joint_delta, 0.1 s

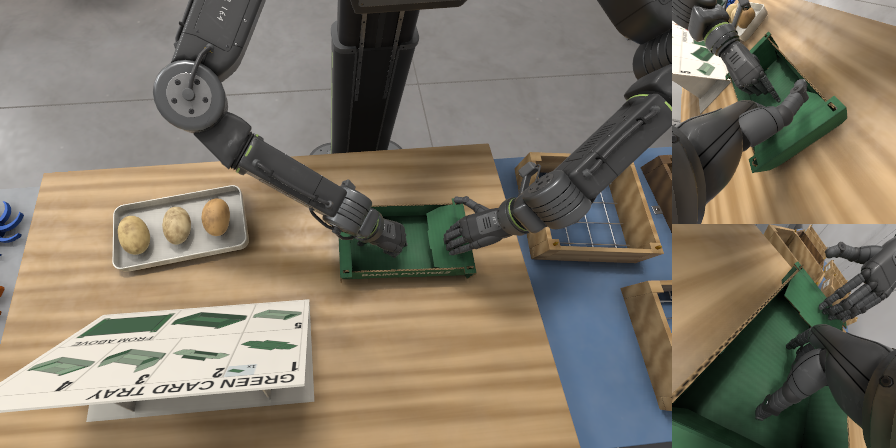R joints 63 37 -102 91 83 -32 -34, 452 -67 13, 5 -5 -100, 12 99 -4, 60, tips 13 -11 103, 13 88 104, 5 37 63, -8 34 56, -18 32 50. L joints 70 36 -95 89 91 -57 -44, 473 106 76, -3 25 -97, 5 97 25, 14, tips 76 -62 59, 18 -90 104, 4 -87 105, -10 -90 102, -25 -88 85. Torso joints 798. Base. Camera 685 -216 745, -37 6 -93, 12 99 2

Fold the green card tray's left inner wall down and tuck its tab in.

R500490490485489486509485t501500500i502488503m500500501r500500500l500500500 L497438469426475480520507t501502501i500500500m498488498r500500500l501500501 T499 B500500500
